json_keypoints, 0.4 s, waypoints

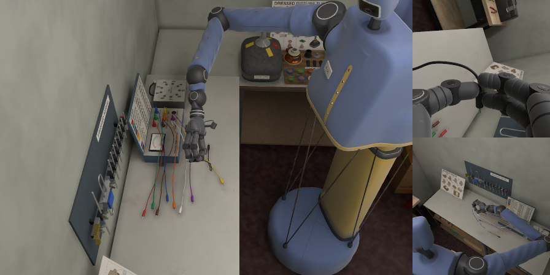R 717 54 1130, 23 86 -45, 49 30 82, 0, tips 0 -14 159, 15 4 160, -15 12 161. Base. Camera 898 1048 2503, -14 -62 -77, -97 24 -2
{"arm": {"points": [689.3, -49.2, 1184.5, 712.3, 51.1, 1122.0, 722.2, 57.0, 1138.4], "thumb": [0.0, -14.5, 158.8], "index": [15.2, 4.4, 160.3], "middle": [-15.2, 11.9, 160.5]}, "base": [0.0, 0.0, 0.000]}

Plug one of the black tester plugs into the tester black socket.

{"arm": {"points": [684.1, -56.5, 1223.5, 718.3, 54.3, 1191.0, 732.9, 52.0, 1204.7], "thumb": [0.0, -10.3, 156.7], "index": [15.2, 1.1, 158.5], "middle": [-15.2, 7.5, 158.5]}}
